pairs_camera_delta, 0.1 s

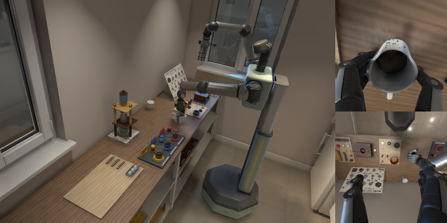R 309 -479 2074, -9 85 52, -33 46 -82, 126, tips 0 -75 145, 23 74 147, 0 74 147, -23 74 147. L 108 52 2169, -4 87 50, -33 46 -83, 80, tips 0 51 145, 23 -41 146, 0 -47 147, -23 -40 147. Base. Camera 1198, 9 -85 -52

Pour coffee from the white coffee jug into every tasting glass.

R: position x=+0 y=+0 z=+0 rotation rx=+0.1 ry=+0.0 rz=+0.0 | L: position x=+0 y=-1 z=-1 grip=-15 thumb thumb_x=+0 thumb_y=-31 thumb_z=-3 index index_x=+0 index_y=+17 index_z=-3 middle middle_x=+0 middle_y=+17 middle_z=-1 ring ring_x=+0 ring_y=+17 ring_z=-3 | base forward=+0 left=+0 turn_left=+0.0
